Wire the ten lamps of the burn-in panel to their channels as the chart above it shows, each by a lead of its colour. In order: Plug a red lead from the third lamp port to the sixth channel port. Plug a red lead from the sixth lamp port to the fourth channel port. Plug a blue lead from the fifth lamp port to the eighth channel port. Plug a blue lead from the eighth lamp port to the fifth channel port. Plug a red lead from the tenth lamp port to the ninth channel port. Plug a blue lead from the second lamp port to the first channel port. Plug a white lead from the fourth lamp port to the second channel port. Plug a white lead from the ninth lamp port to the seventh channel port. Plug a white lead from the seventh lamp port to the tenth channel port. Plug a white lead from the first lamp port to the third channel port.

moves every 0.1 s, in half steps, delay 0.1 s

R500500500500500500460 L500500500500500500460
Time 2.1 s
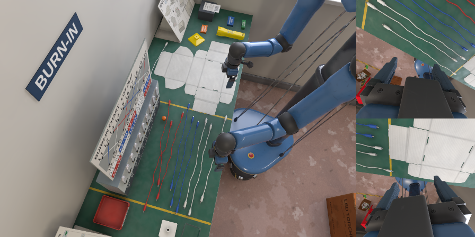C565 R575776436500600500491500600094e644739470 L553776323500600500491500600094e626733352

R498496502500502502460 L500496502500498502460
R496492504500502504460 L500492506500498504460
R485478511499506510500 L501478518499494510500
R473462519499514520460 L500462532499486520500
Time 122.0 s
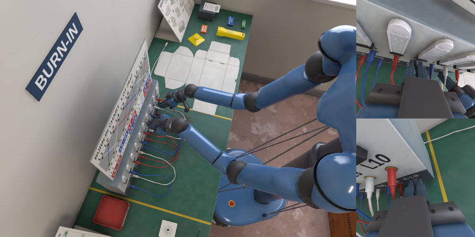C565 R482809411427568497525531592011e599755389 L472788373437570533526478594011e570751303

hold
R488498503 L490498505
R496498502 L496498504
R502498500 L502498500
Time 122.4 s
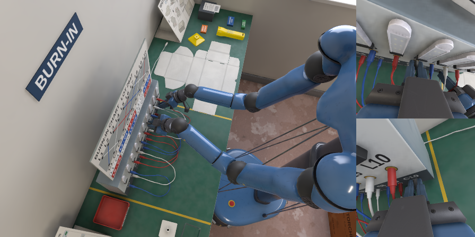C565 R482809411427568497525531592011e600755389 L472788373437570533526478594011e571751302

R506498498 L506498498
R506498498 L506498498
R506498498
hold
hold
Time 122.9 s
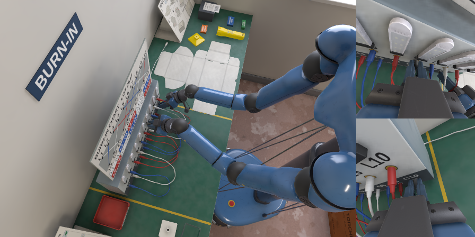C565 R482809411426567497525531592011e601756389 L472788373436569534526478594011e572752302

R502498498 L504498500
R500498500500500500511 L500498502500500500511
hold
R500498500
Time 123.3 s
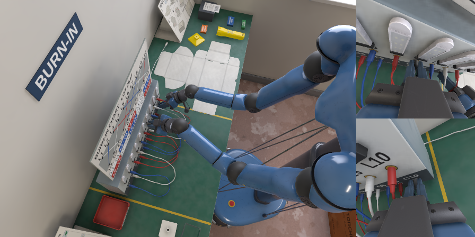C565 R482809411426567497525531592011e601755389 L472788373436569534526478594017e571751302

hold
hold
hold
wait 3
R506492500 L504496498
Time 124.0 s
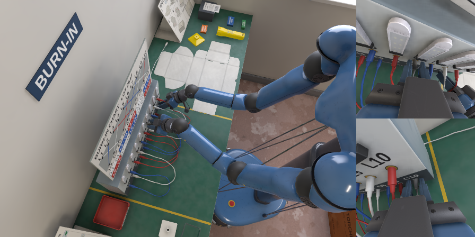C565 R482809411426567497525531592022e601756389 L472788373436569534526478594022e571751302

R518484501 L508492494
R540466500 L519480489
R560446499 L531468484
R574432500 L537458480
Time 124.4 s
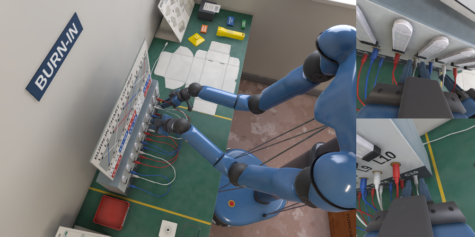C565 R490802411426567497525531592022e610758387 L476784371436569534526478594022e575753300

R580428500502502500500 L539456474
R576434498504508498500 L538456462498496500500
R566444496506514496500 L533458446494492500500
R555458489508522496500 L528458425492488502500
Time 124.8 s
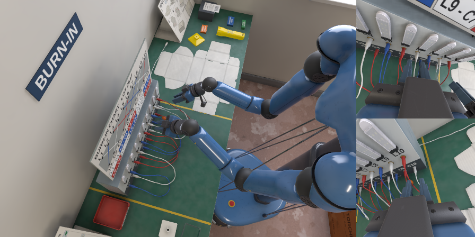C565 R507788411427568503530528591022e624761382 L485774363435569531523480595022e581757295

R549468487512530495500 L527458409490486503500
R547472485514532493500 L527458403490484501500
R547472485512534493500 L527458401490482501500
R545472484512534493500 L527458401488482501500
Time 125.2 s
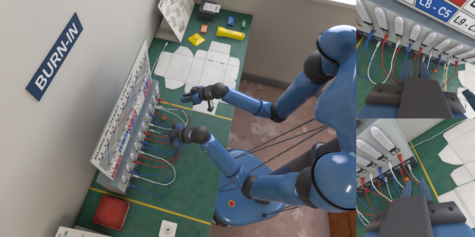C565 R517781408433570526552518583022e632762379 L492765342431570518513486598022e588760287

R545472484513534491500 L527458401488482501500
R545472482513534489500 L525458401488482501500
R543474480511534489500 L525458403488482499500
R539476480509532490500 L523462409488484499500
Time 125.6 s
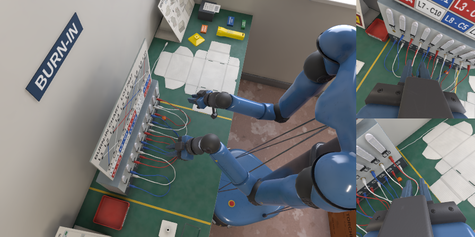C565 R528775404448571548573507568022e633762379 L498756321429571504500495600022e593761282

R533478484507528490500 L520468421490486499500
R523486489504518492500 L515478445494488500500
R510494493502508494500 L508488472496494500500
R504498496 L501494490
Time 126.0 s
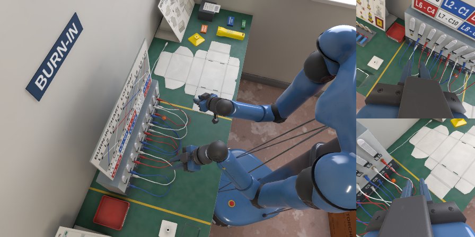C565 R533772401459571558582501557022e630762378 L502751309430571496493499600022e595761280

R500500500500502498500 L498498498498498500500
hold
R500500500500500500500 L500500500
hold
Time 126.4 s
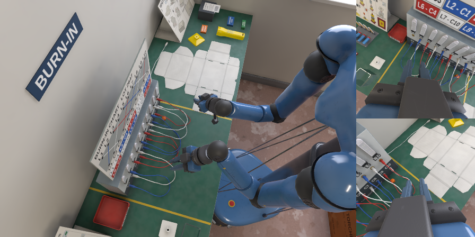C565 R533772402460571558582500557022e629762378 L502751309430571494492500600022e595761281

B500496501
B500490503
B501482505
B501474506
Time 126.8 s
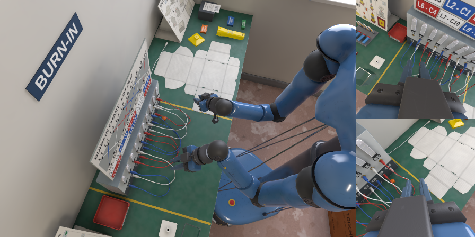C565 R533772404460571558582500557022e630762382 L503751311430571494491500600022e596761284

B501467507
B501461509
B501455511
B501450513
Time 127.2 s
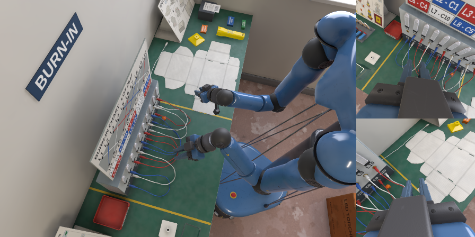C565 R535772418458571557580500560022e632762398 L507751324430571492489500599022e601761300

B502447513
B502444514
B502441514
B502439515
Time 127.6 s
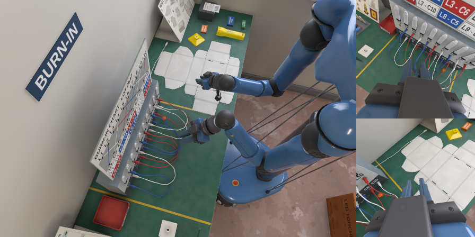C565 R537772438456571555578500563022e634762422 L513751343430571489484500599022e608761322

B503439515
B502439515
B502441514
B502444514
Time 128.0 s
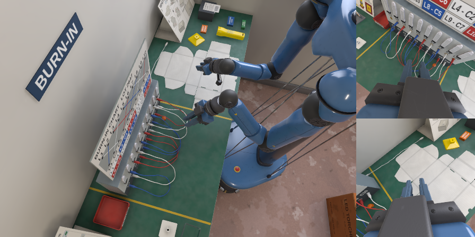C565 R538772459453571553575500566022e636762448 L518751364431571486480500598022e613761347

B502447513
B501451512
B501456511
B501462509
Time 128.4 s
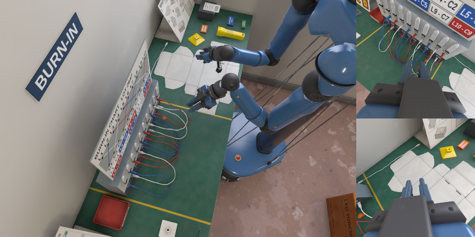C565 R537772477451571551572500569022e636762469 L521750381432571483476500597022e618761367

B501468507
B501475506
B501482505
B500491503
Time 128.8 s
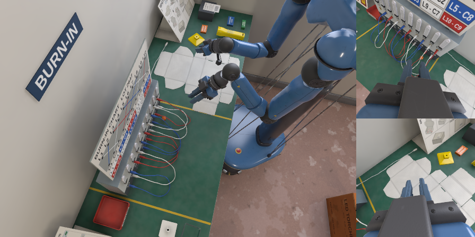C565 R537772486450571550571500571022e636762480 L523750390432571482474500597022e619761378

hold
hold
hold
hold
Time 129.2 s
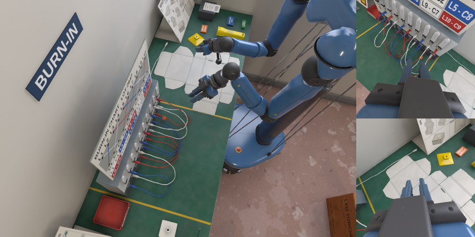C565 R537772486450571550571500571022e636762481 L523751389432571482474500597022e620761378

hold
R495500510500502500505
R487498519500506500500
R468494540500514500500
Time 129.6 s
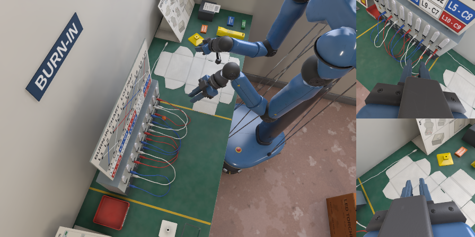C565 R536772488451571551572500569027e634762480 L523750390432571482474500597022e620761379

R451492561500522500500
R438492575500528500500
R431490582500530500500
R431488584500530500500
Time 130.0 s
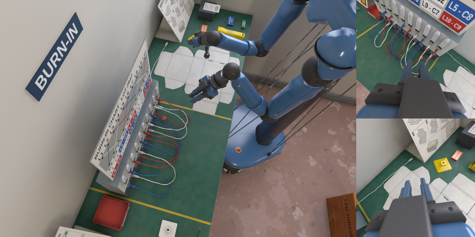C565 R523770503462571559584500554027e618759479 L523751389432571482474500597022e620761378

R431488582500532500500
R429488580502532502500
R428488578502532502500
R428488576500530500500
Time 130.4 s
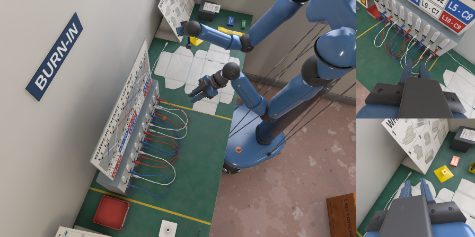C565 R507768521478571567595500532027e596751482 L523750390432571482474500597022e620761378

R428488574500530500500
R430490568500530502500
R435490561500526502500
R454490542500518500500
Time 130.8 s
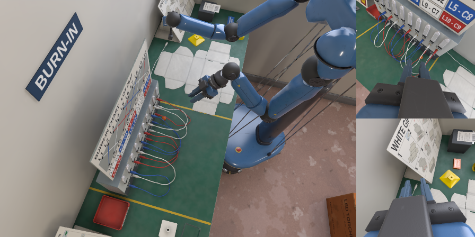C565 R491766536493571570599500510027e574735488 L523751390432571482474500597022e620761378

R475492523500510500500
R488496507500504502500
hold
hold
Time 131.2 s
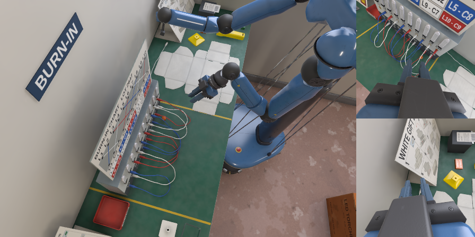C565 R488765539496571570600500505027e569728489 L523751390432571482474500597022e620761378

hold
R500502500
R500506500e500506500 L500506500e500506500
R502516500e500518500 L500516500e500516500
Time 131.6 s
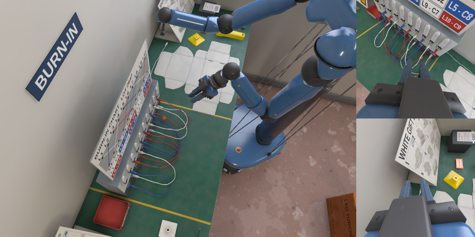C565 R488766539496571570600500505027e569729489 L523751390432571482474500597022e620762378

R502528500e500530500 L500528500e500530500
R500538500e500538500 L500538500e500538500
R500546500e500540500 L500548500e504542498
R500548500e500540500 L500550500e506542496
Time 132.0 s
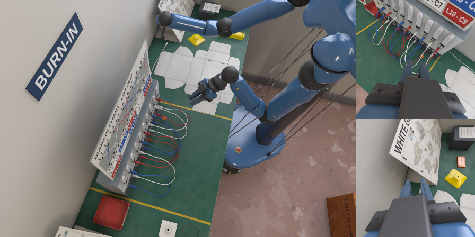C565 R488774539496571570600500505027e569737489 L523760390432571482474500597022e620769378

R500544500e500540500 L500544500e504540498
R500538500e500538500 L502538500e500540500
R500538500e500538500 L502538500e500540500
R500538500e500540500 L502536500e498540500
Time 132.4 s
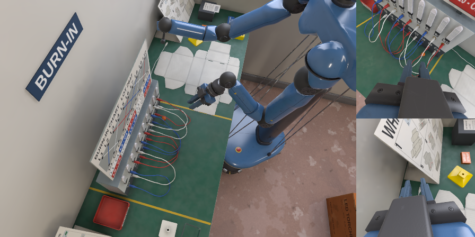C565 R488784539496571570600500505027e569746489 L523769390432571482474500597022e621778378

R500538500e500540500 L500538500e498540500
R500540500e500540500 L500540500e500540500
R500540500e500540500 L500542500e502540500
R500536500e500540500 L500538498e498540500
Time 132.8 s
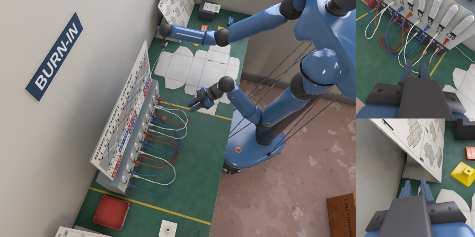C565 R488793539496571570600500505027e569754489 L523778390432571482474500597022e621787378

R500538500e500540500 L500540498e500540500
R500540500e500540500 L500538500e500540500
R502540500e500540500 L502538500e500540500
R502538500e500540500 L502538500e500540500
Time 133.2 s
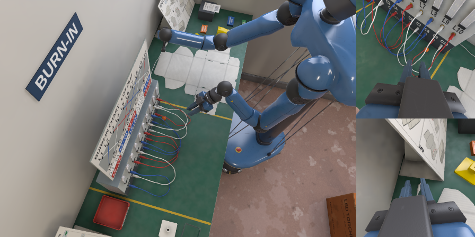C565 R488802539496571570600500505027e569763489 L523787390432571482474500597022e621796378

R500538500e500540500 L500540500e500540500
R500536500e498540500 L500536500e496540502
R500528500e498540500 L500528500e490540503
R500516500e498528500 L500516500e492528504
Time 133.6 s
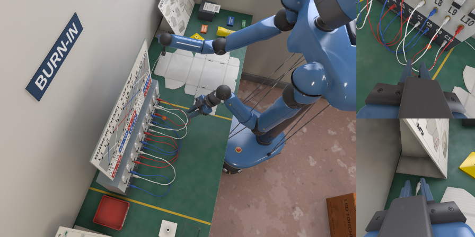C565 R488809539496571570600500505027e569772489 L523795390432571482474500597022e620805378

hold
hold
hold
hold
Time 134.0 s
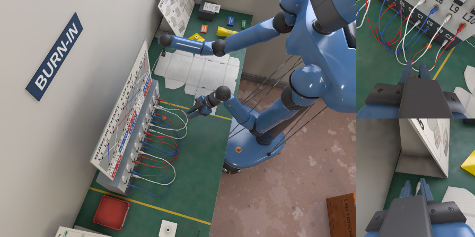C565 R488810539496571570600500505027e569773489 L523795390432571482474500597022e619806378

hold
R500506500
R502510500500502500500
R502522500500504500500
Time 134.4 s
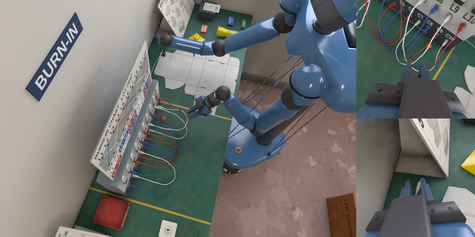C565 R488811539497571570600500505027e569773489 L523795390432571482474500597022e619806378

R502532500500504500500
R502538500
R502536500500502500500
R500526500
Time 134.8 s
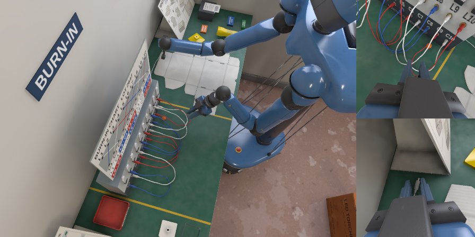C565 R488819539499571571600500502027e568772489 L523795390432571482474500597022e619806378

R500512500
R500504500
hold
R500500500500500500473
hold
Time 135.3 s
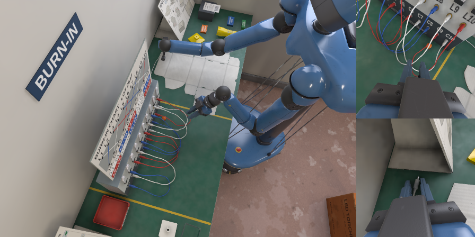C565 R488821539499571571600500502027e568772489 L523795390432571482474500597022e619806378

hold
hold
hold
hold
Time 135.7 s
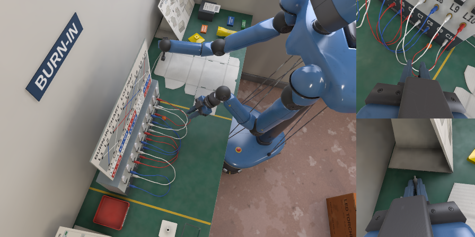C565 R488820539498571571600500502011e568772489 L523795390432571482474500597022e619806378

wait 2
R502494500
R502484500
R502462498
R508440496
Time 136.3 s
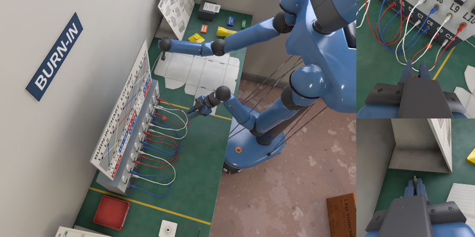C565 R488818539499571571600500502011e569773489 L523795390432571482474500597022e619806378

R527426489504498500500
R547420483506496500500
R561420477508496502500
R570422474510496503500
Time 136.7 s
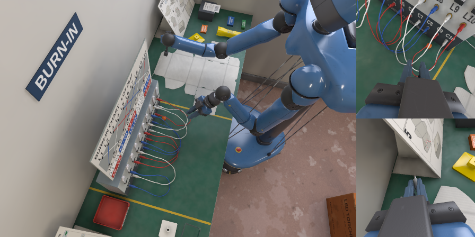C565 R495802536496569572600501505011e577782487 L523795390432571482474500597022e619806378

R576426472510494503500 L502500504
R580432472510494503500 L503500510
R580452470510494503500 L507500522
R580472470510494503500 L512500535500498500500
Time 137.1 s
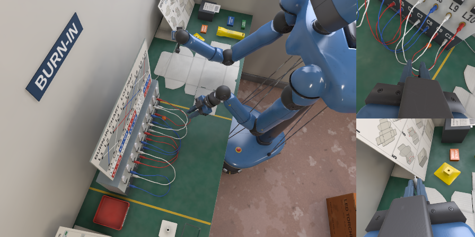C565 R512786530490564576599504510011e588791483 L523795391432571482474500597022e619806379

R580488470508494502500 L515498547
R580496470508494504500 L515498553
R578504470510494505500 L509500555
R578510470510494503500 L501500556500498500500
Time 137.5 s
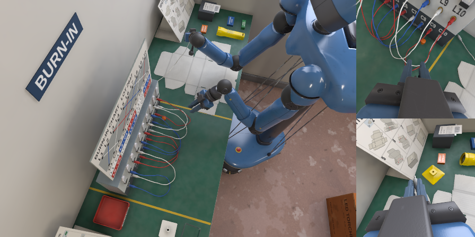C565 R529784524483559579598507516011e605800480 L526795402432571481473500596022e618805382

R578520470510494503500 L481500563
R578530470508494504500 L460500570
R578538470508494504500 L444500575
R578540468508494504500 L438500577500498500500
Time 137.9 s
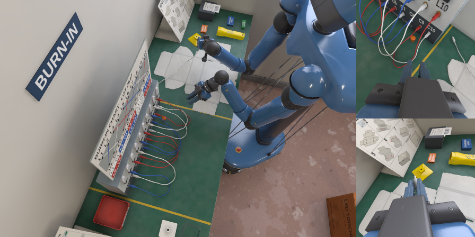C565 R547789518477553581597509522011e627806480 L520795416432571480472500596022e608802391

R578540468508492504500 L436500577
R578542468508492504500 L434504578
R578542470508494506500 L434512578502500500500
R576542470508494506500 L434520576
